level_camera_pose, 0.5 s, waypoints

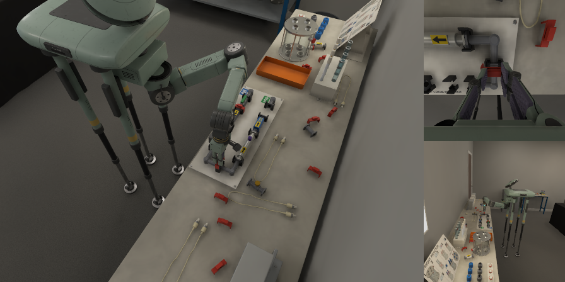R 29 978 624, 0 100 0, -48 0 -88, 27. Base. Camera 1080, 0 81 59, 100 1 0
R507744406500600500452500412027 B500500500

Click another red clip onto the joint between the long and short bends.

R507747406500600500452500412000
